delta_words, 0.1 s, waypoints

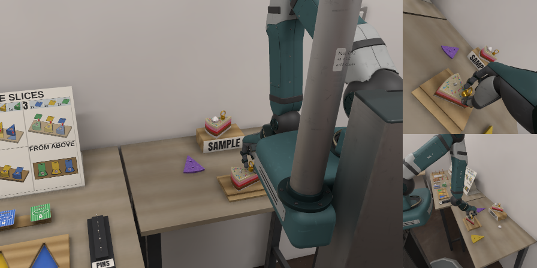R 163 713 1011, 0 100 0, -42 0 91, 8, tips 10 30 125, 22 62 126, 6 44 73. Base. Camera 785, 1 51 86, 100 -2 0

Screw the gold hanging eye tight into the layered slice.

R right 0 ccw 1 close 8t498512499i502488498m500500499 B500500500
